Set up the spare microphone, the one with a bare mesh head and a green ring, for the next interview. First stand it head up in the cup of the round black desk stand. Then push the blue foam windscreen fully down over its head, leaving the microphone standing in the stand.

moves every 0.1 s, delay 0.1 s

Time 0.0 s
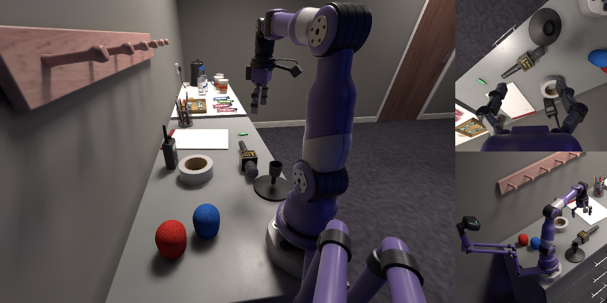C532 R523549391500600500459500409082

hold
R500502501502496500500
R499506503504491501500
R498513506508482500500
R497520510513471499500
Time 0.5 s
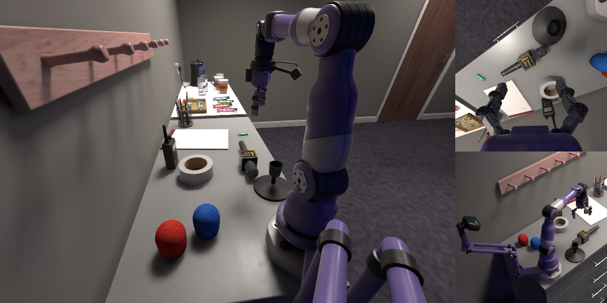C532 R522552392499600505469504405082

R496524512517463496500
R496526513519459492500
R496526513520458488500
R495526512521458486500
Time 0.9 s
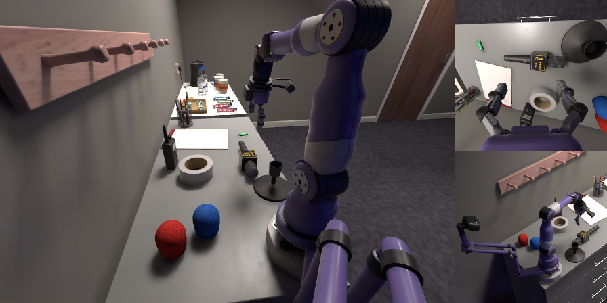C532 R521563397498596529526529408082

R495525511521459483500
R496524510521461480500
R496524509522462478500
R496524508522464476500
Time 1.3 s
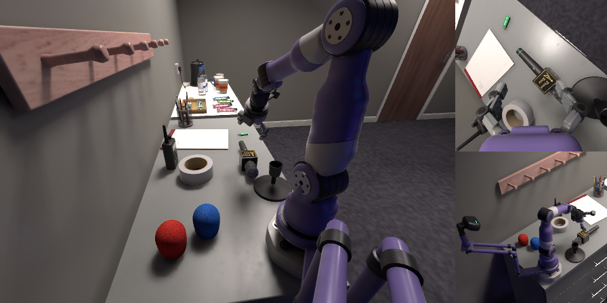C532 R519574402496582557581536453082

R497522506521467475500
R498520504519471475500
R498517501515478480500
R498515500509487488500
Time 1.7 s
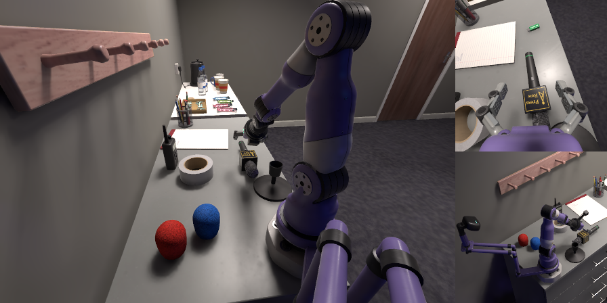C532 R518582405492566575599512501082

R499510500504494495500
hold
R500501500
hold
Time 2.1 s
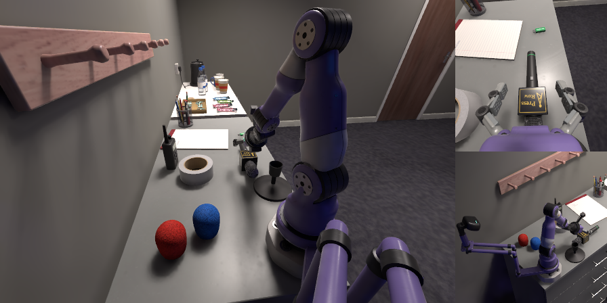C532 R517587404489560579599500514082

hold
R500504500
R501511500
R501518500
R500525500500500500460
